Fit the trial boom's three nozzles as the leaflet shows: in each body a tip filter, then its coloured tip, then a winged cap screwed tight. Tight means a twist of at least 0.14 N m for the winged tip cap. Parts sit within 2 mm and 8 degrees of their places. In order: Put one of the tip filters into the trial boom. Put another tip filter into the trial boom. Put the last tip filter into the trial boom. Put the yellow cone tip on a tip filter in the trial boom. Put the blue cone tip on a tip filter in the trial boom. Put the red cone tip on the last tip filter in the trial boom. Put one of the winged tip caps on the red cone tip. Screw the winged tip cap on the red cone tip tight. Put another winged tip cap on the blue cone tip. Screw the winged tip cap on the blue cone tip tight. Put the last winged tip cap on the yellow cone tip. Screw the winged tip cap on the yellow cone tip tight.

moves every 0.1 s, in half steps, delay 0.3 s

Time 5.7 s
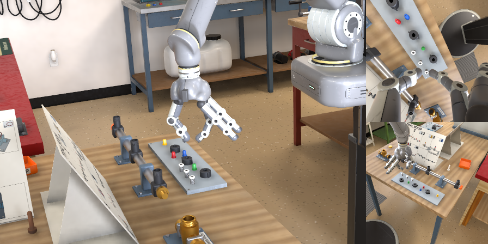C518 R498653659500600501598500479016t500476675i530623659m500516676r470623659e545501636

R495530483498488502500r500503497
R498520490500492500500
hold
R500502498
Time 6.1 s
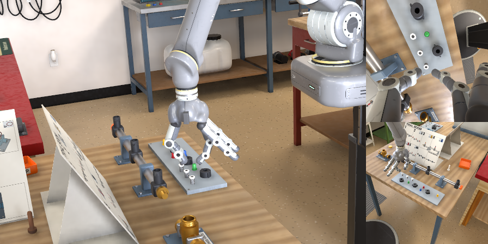C518 R496663650500600500600500492023t500475676i530622659m500521678r470622659e538507633

hold
hold
R500508502
R500516502
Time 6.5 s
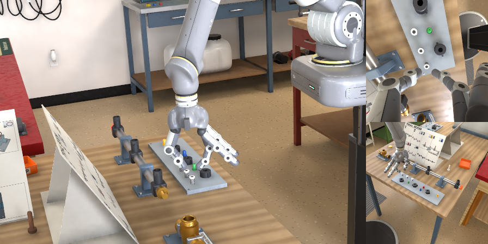C518 R496665649500600500600500495023t500475676i530623659m500521678r470622659e537508633

R498522502
R498526500
R500524500
R500518502
